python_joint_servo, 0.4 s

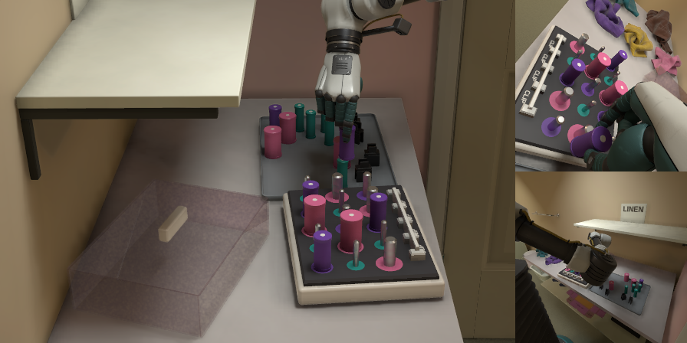R joints -5 57 104 79 -64 -41, 397 -394 159, -1 -1 -100, 67 74 -1, 12, tips 15 28 124, 15 65 125, 7 45 63, -10 43 56, -22 42 51. Torso joints 435. Base. Camera 1256 706 826, -46 -75 -47, -85 53 -3
arm.servo_j([-0.086, 0.986, 1.816, 1.382, -1.116, -0.721])
arm.gripper.move(0.012)
arm.move_thumb(0.015, 0.028, 0.124)
arm.move_index(0.015, 0.065, 0.125)
arm.move_middle(0.007, 0.045, 0.063)
arm.move_ring(-0.010, 0.043, 0.056)
arm.move_little(-0.022, 0.042, 0.051)
torso.move(0.435)
base.move(0.000, 0.000, 0.000)

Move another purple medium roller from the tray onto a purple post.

arm.servo_j([0.109, 0.531, 1.870, 0.803, -1.334, -0.371])
arm.gripper.move(0.000)
arm.move_thumb(0.016, 0.041, 0.121)
arm.move_index(0.017, 0.053, 0.121)
arm.move_ring(-0.010, 0.042, 0.056)
arm.move_little(-0.021, 0.041, 0.051)
